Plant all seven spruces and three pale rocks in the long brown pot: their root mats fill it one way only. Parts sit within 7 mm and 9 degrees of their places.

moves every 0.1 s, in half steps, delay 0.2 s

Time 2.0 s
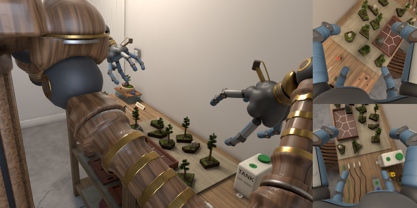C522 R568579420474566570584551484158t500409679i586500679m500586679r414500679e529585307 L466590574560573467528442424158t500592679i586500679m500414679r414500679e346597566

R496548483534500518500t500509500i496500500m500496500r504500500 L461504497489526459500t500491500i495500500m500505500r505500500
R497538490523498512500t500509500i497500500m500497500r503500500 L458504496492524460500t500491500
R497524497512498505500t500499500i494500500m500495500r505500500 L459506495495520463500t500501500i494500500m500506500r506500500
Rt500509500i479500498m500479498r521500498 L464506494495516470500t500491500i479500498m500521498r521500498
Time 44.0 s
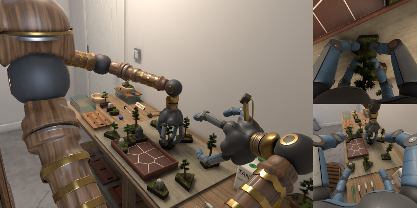C522 R549589415466534588574567503132t500424679i575500679m500576679r425500679e489612311 L524659521500600500415500553039t500528679i530500679m500470679r466500679e429575563

Lt500495500i495500500m500505500r504500500
Lt500495500i495500500m500505500r504500500
Lt500495500i495500500m500505500r504500500
Lt500495500i494500500m500506500r505500500
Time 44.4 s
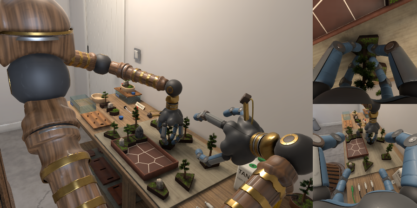C522 R549589415466534588574567503132t500424679i575500679m500576679r425500679e489612311 L524659521500600500415500553027t500522679i525500679m500475679r470500679e429575563

Lt500495500i494500500m500506500r505500500
Lt500495500i494500500m500506500r505500500
Lt500495500i494500500m500506500r505500500
Lt500494500i494500500m500506500r505500500
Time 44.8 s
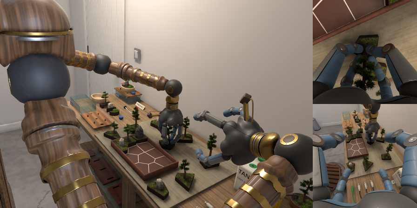C522 R549589415466534588574567503132t500424679i575500679m500576679r425500679e489612311 L524659521500600500415500553015t500516679i519500679m500481679r475500679e429575563

Lt500500499i498500499m500506499r505500500
Lt500501499m500501499r505500500
Lr505500500
Lr505500500
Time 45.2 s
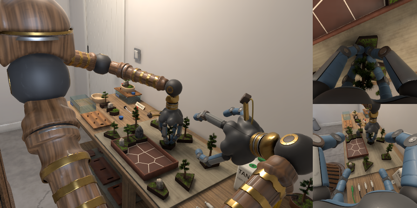C522 R549589415466534588574567503132t500424679i575500679m500576679r425500679e489612311 L524659521500600500415500553008t500513680i515500680m500485681r481500679e429575563

Lr506500500
Lr506500500
Li498500499m501503499r502500499
L497496500t500496498i493500497m500507496r505500496
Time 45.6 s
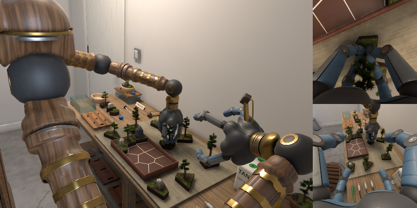C522 R549589415466534588574567503132t500424679i575500679m500576679r425500679e489612311 L524659521500600500415500553009t500514679i515500679m499485680r486500680e429575563

L497492500t500494496i489500494m500511494r508500494
L498486501t500494497m500510495
L498480501
L497468500
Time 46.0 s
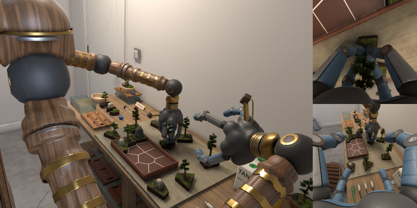C522 R549589415466534588574567503132t500424679i575500679m500576679r425500679e489612311 L524659521500600500415500553007t500513679i514500679m500486679r487500679e429575563

L497460500t500494497r509500495
L496462501t500493496i489500494m500510494r510500494
L496470501i488500493m501512493r511500493e503484503
L497482500t500492496e507486499
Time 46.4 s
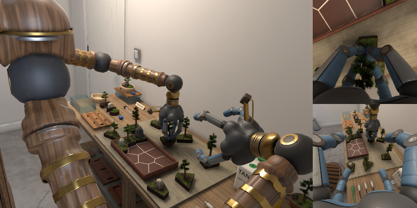C522 R549589415466534588574567503132t500424679i575500679m500576679r425500679e489612311 L524652521500600500415500553007t500513679i514500679m500487679r487500679e429572565

Lr511500494
hold
hold
L494480500500508500500
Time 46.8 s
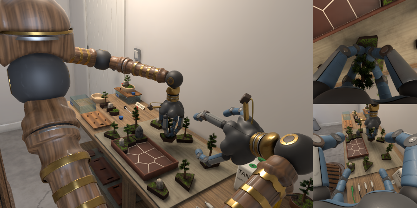C522 R549589415466534588574567503132t500424679i575500679m500576679r425500679e489611311 L524649521500600500415500553006t500513679i514501679m500487679r488500678e430570565

L490462498500516500500
L477448491501524502500
L459442482500536503500
L437450472500548503500e480468522
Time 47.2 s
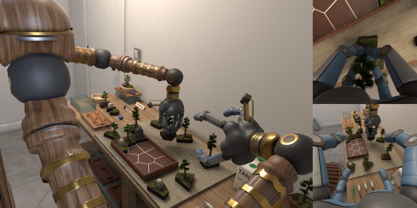C522 R549589415466534588574567503132t500424679i575500679m500576679r425500679e489611311 L524645521500600500419500558006t500513679i514501679m500487679r488500678e429568566

L421466465501556504500e475472523
L414480463501560504500e473484520
L414494463500560506500e473494518
L414506463500560506500e478498514
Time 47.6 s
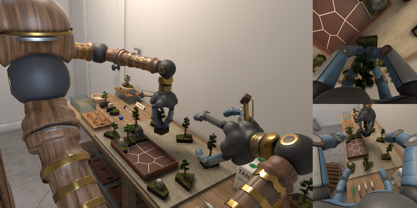C522 R549589415466534588574567503132t500424679i575500679m500576679r425500679e489612311 L511635515499600502444498583006t500513679i514501679m500487679r488500678e424561571

L417518463500560506500e481502511
L425532467500554506500i487500493m501511494
L437544472498546507500
L459548482500536506500
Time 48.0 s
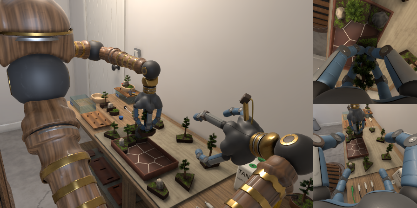C522 R549589415466534588574567503132t500424679i575500679m500576679r425500679e489612311 L490637506497600504492496600006t500513679i514501679m500487679r488500678e417561576

L478544492500524503500
L489534496498516501500
L493524498498510501500
L496512498
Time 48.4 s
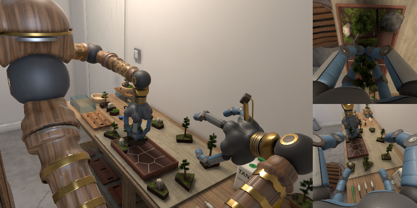C522 R549589415466534588574567503132t500424679i575500679m500576679r425500679e489612311 L483647502495600504517497598006t500513679i513501679m500487679r487500678e416566575

hold
L498498501
hold
hold
hold
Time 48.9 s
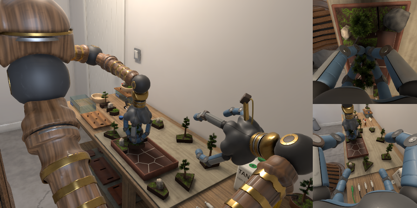C522 R549589415466534588574567503132t500424679i575500679m500576679r425500679e489612311 L483650502494600504520497598006t500513679i513501679m500487679r487500678e416567575

L497500500
L497504500502500499500
L497512500
L497520500
L497522500e505504496
L497520500e505502496
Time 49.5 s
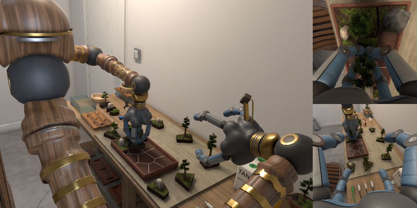C522 R549589415466534588574567503132t500424679i575500679m500576679r425500679e489612311 L483651502495600505520496598006t500513679i513501679m500487679r487500678e416567575

L494512502e500506497
L493506504
L493504504
L496504501t501492495m501510495r510499495
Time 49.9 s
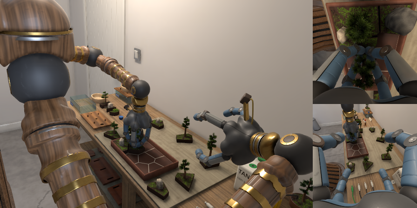C522 R549589415466534588574567503132t500424679i575500679m500576679r425500679e489611311 L482656502495600505520496598006t500513679i513501679m500487679r487500678e416569574

L497502500
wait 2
Lt500496497i493500496m500505497r505500497
L497498500t500500501i499500500m500501500r500499500
Lt500501500i501500500m500499500r499500500
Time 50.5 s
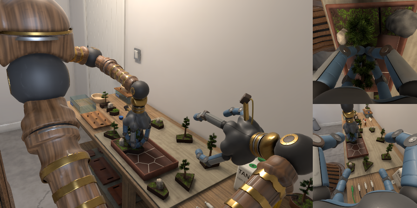C522 R549589415466534588574567503132t500424679i575500679m500576679r425500679e489612311 L482657503495600505520497598007t500513678i514501679m500487679r487500679e415569575

L497496500t500501500i502500500m500498500r498500500
L497494500t500502499i502500499m500498499r498500499
L500492500t500503499i503500499m500497499r497500499
L500490500t500509500i508500500m500492500r491500500
L499490498t500514501i513500501m500487501r486500501
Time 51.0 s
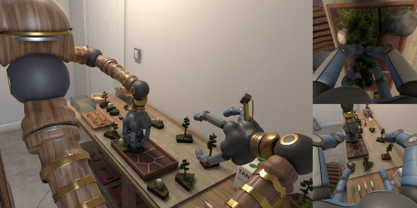C522 R549589415466534588574567503132t500424679i575500679m500576679r425500679e489612311 L482656503495600505520497598011t500515678i516500679m500485679r485500678e415569575

L499492498t500515501i515500501m500485501r484500501
L499492498
L499492498
L499492498
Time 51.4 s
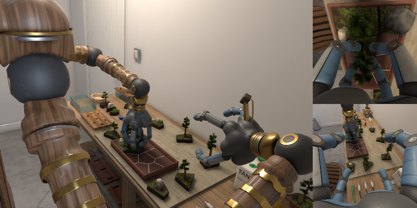C522 R549589415466534588574567503132t500424679i575500679m500576679r425500679e489612311 L483654502495600505520497598038t500530679i529500679m500472679r472500679e416568575

hold
L498498501
hold
hold
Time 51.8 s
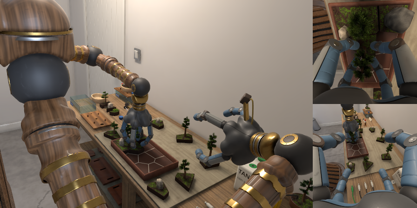C522 R549589415466534588574567503132t500424679i575500679m500576679r425500679e489612311 L483653502495600505520497598045t500533679i533500679m500468679r467500679e416568574

L500494497t500502500i502500500m500497500r498500500
L503490495t500508500i508500500m500492500r492500500
L503490497t500513500i513500500m500487500r487500500
L502490499t500517500i517500500m500483500r483500500
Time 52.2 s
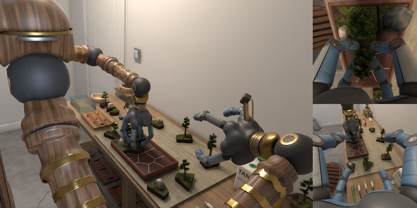C522 R549589415466534588574567503132t500424679i575500679m500576679r425500679e489612311 L483652502495600505520497598047t500534679i533500679m500467679r467500679e416567574

L499490498
L499490498
L499490498
L499490498
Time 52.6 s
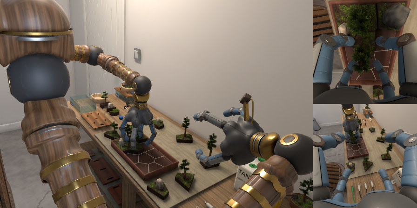C522 R549589415466534588574567503132t500424679i575500679m500576679r425500679e489612311 L484650501495600505520497598081t500551679i550500679m500450679r450500679e417567574

L499490498r499500500
L500488500
L498488501
L496486501
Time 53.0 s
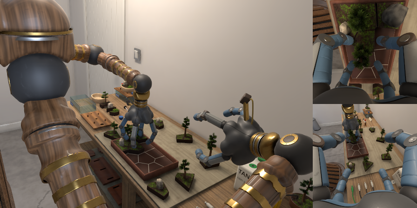C522 R549589415466534588574567503132t500424679i575500679m500576679r425500679e489612311 L484648501495600505520497598084t500552679i551500679m500449679r448500679e418566574

L496476501
L497462500500498500500
L498452504500486500500
L501444507502470499500t500497500i496500500m500504500r503500500e501476504
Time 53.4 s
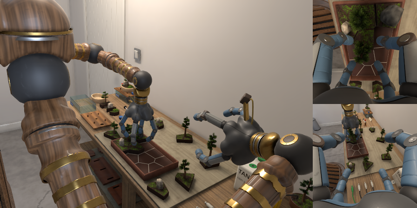C522 R549589415466534588574567503132t500424679i575500679m500576679r425500679e489612311 L484644501495600505520497598084t500552679i551500679m500449679r448500679e418564574

L503438519503456497500t500491500i491500500m500509500r509500500e496468508
L507436530502446496500t500488500i487500500m500513500r513500500e489474509
L511444541500444497500t500488500i487500500m500513500r513500500e483480511
R496498501 L513456549502444499500t500498499i497500499m500503499r502500499e483484511
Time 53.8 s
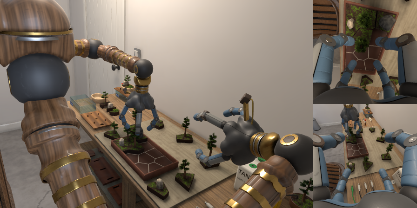C522 R549589415466534588574567503132t500424679i575500679m500576679r425500679e489612311 L486631504496600505493495600073t500546679i547500679m500453679r453500679e417558576

L514468554503442497500t500495498i493500497m500507497r507500497e481492511
L514476554502442496500t500497500i497500500m500503500r503500500e484490509
L514482554502442496500i496500501m500504501
L515486552500444497500t500498501r502500501
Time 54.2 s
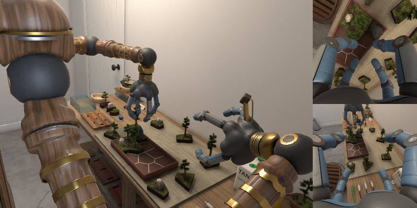C522 R549589415466534588574567503132t500424679i575500679m500576679r425500679e489612311 L489622515496600504450495587056t500538678i537500678m500463678r462500678e413555579

L515492552500444497500i497500499m500502499r502500499
L514496554503442497500t500495498i492500497m500508497r508500497
L513496552503442497500t500499500i500499500m500501500r502500500e488498505
L514498551502444496500r500500501e490500503
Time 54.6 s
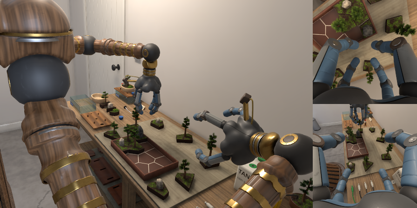C522 R549589415466534588574567503132t500424679i575500679m500576679r425500679e489612311 L493620527496600502417496556050t500535679i534500679m500466679r465500678e408555581

L514498551502444496500e490504503
L514500551502442499500e496506501
L514498551502442499500e496506501
L513498549502444496500e496506501
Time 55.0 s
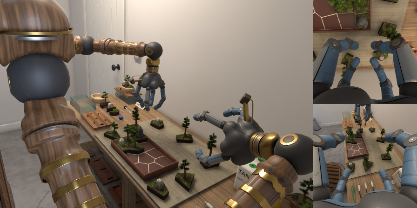C522 R549589415466534588574567503132t500424679i575500679m500576679r425500679e489612311 L497619538497600502401497514048t500534679i534500679m500467679r466500679e405555582

L511500551502444496500e496506501
L513502552500442497500e502506499
L513502552500442497500e502506499
L514504554502444499500e503508497
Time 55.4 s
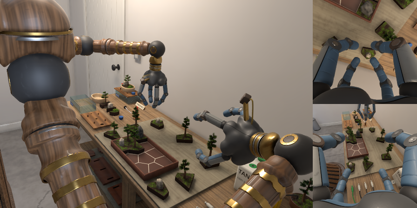C522 R549589415466534588574567503132t500424679i575500679m500576679r425500679e489612311 L501620551498600501407498464048t500534679i534500679m500467679r466500679e404556582

L514510554502444499500e505512496
L515514552502442496500e505514496
L515520552502442496500e505512496
L514526551500444497500
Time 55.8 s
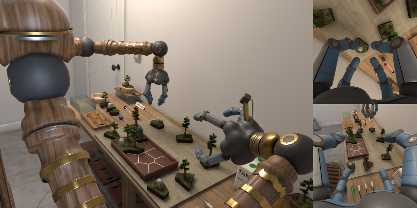C522 R549589415466534588574567503132t500424679i575500679m500576679r425500679e489612311 L505622561498600501428499431048t500534679i534500679m500467679r466500679e404558582

L513538549502444499500
L511548543502444499500
L509556532500448497500e505532490
L505558522500454497500
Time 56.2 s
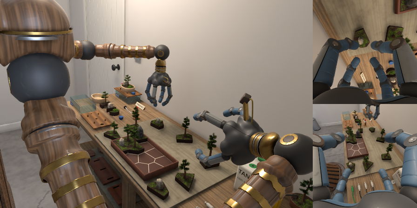C522 R549589415466534588575567503132t500424679i575500679m500576679r425500679e489612311 L509629573499600500465500406048t500534679i534500679m500467679r466500679e405562581

L499550511502464499500
L498538504502474499500
L498520501
L496506501502498499500
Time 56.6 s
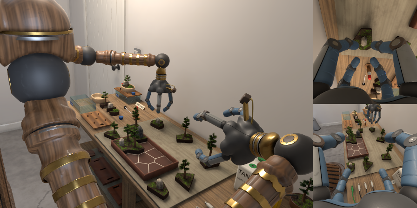C522 R549589415466534588574567503132t500424679i575500679m500576679r425500679e489612311 L510641577499600500497500400048t500534679i534500679m500467679r466500679e406569579

L496498501
hold
L497498500
hold
L497512500
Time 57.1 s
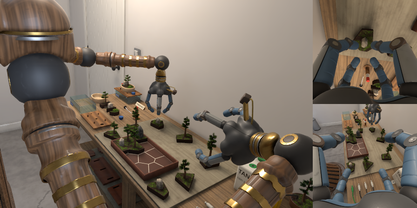C522 R549589415466534588574567503132t500424679i575500679m500576679r425500679e489612311 L510643577500600500500500400048t500534679i534500679m500467679r466500679e406571579

L497534500499498498500
L496550501499496498500e504522492
L496554501
L497548500t500495500i495500500m500505500r504500500
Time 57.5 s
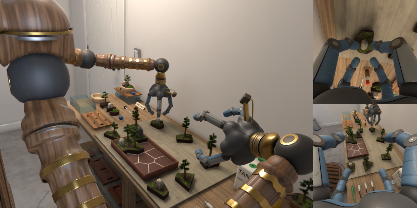C522 R549589415466534588574567503132t500424679i575500679m500576679r425500679e489612311 L510648577500600499501499400048t500534679i534500679m500467679r466500679e405573578

L497538500
L497522500t500495500i494500500m500506500r505500500
Lt500495500i494500500m500506500r505500500
L497500500t500495500i494500500m500506500r505500500
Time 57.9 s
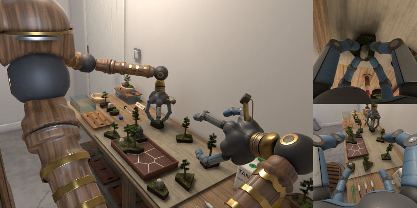C522 R549589415466534588574567503132t500424679i575500679m500576679r425500679e489612311 L510658577500600499502499400040t500530679i530500679m500470679r469500679e406578576

Lt500495500i494500500m500506500r505500500
Lt500495500i494500499m500506499r505500500
Lt500495500i494500499m500506499r505500500
Lt500495500i494500500m500501500r505500500
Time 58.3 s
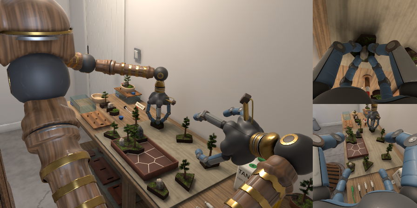C522 R549589415466534588574567503132t500424679i575500679m500576679r425500679e489612311 L510659577500600500502500400028t500524679i524500679m500477679r474500679e406579576

Lt500495500i500501500r505500500
Lt500501500r505500500
Lt500498499i496501498m501503498r502500499
Lt500495497i490500496m501509496r505500497
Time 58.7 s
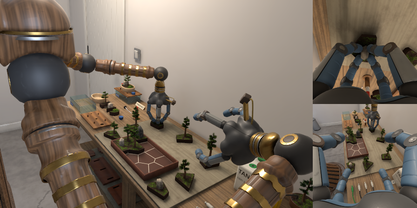C522 R549589415466534588574567503132t500424679i575500679m500576679r425500679e489612311 L510658577500600500502500400023t500520680i522500680m499478680r479500679e406579576

Lt500492496i487500494m500511495r507500495
Lt500493497i488500495r508500496
Li489500495m501509496
Lr508500496
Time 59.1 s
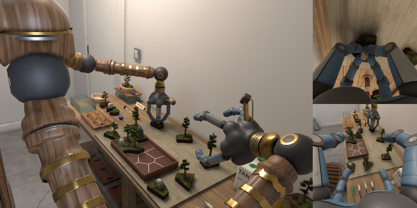C522 R549589415466534588574567503132t500424679i575500679m500576679r425500679e489612311 L510659577500600500502500400021t500520679i520500679m499479679r480500679e406579576

hold
Lm502510495r509500495
L497494500i489500494
L497490500t500493496i488500494
L497484500m502511495
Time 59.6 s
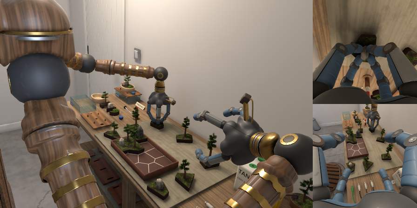C522 R549589415466534588574567503132t500424679i575500679m500576679r425500679e489612311 L510658577500600500502500400020t500519679i520499679m499479679r480500678e405579576

L497474500
L496462501e508476506
L497458503t500492496i487500493m502512494r510500495
L498464501i486500493r511500495
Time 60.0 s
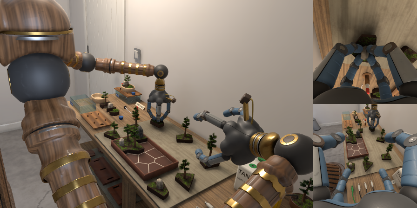C522 R549589415466534588574567503132t500424679i575500679m500576679r425500679e489612311 L510653577500600500502500400020t500519679i520499679m499479679r480500678e405576577

L497476500
hold
Lm502513493
hold
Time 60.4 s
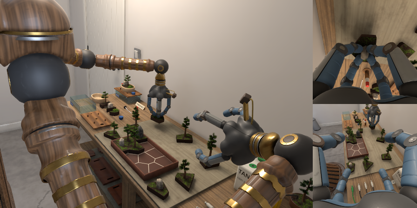C522 R549589415466534588574567503132t500424679i575500679m500576679r425500679e489612311 L510648577500600500502500400020t500519679i520499679m499480679r481500679e405573578

hold
L497482500500508500500
L496462498500516500500
L496444495500524500500
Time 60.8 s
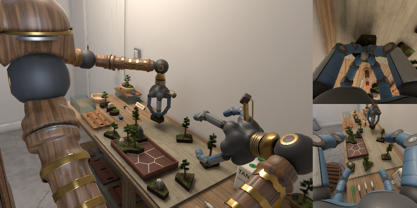C522 R549589415466534588574567503132t500424679i575500679m500576679r425500679e489612311 L510648577500600500501500400020t500519679i520499679m499480679r481500679e405573578

L497432490500534500500e509460508
L495418478500546500500e508450509
L493414467500554500500e506452508
L490422454498558501500e510456505
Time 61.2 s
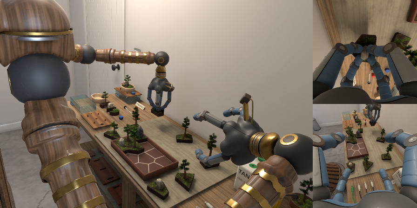C522 R549589415466534588574567503132t500424679i575500679m500576679r425500679e489612311 L510635575500600500478500402020t500519679i520499679m499480679r481500679e405567580

L489436444498558501500
L488452437498556501500
L486466431498556501500
L486476428498558501500e515488496
